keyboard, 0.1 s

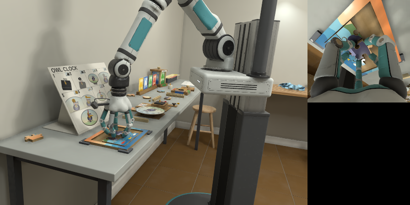R -124 353 949, 0 100 0, 33 0 95, 53, tips 0 -29 147, 36 -12 147, 22 30 147, -21 30 146, -35 -11 146. Base. Camera 388, 1 23 97, 100 -6 0

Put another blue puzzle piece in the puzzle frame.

> f1 w1 e1 x15
